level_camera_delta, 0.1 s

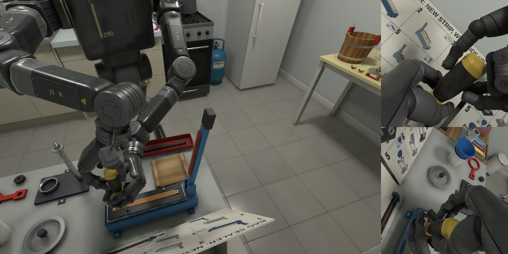R -200 413 258, 16 99 0, -98 15 -15, 30, tips 14 22 124, 24 66 125, 6 70 125, -10 43 56, -22 42 51. L -212 468 237, -56 17 -81, -82 0 57, 8, tips 14 -35 124, 24 -59 126, 6 -58 125, -10 -40 66, -21 -39 60. Base. Camera 659, -1 68 74, 100 1 0

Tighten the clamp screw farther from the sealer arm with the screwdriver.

R500498500500486500525t501486500i500517500m500513500r500498506l501498505 L500500500500500500499t501500500i500501499m500500500r500500499l500500500
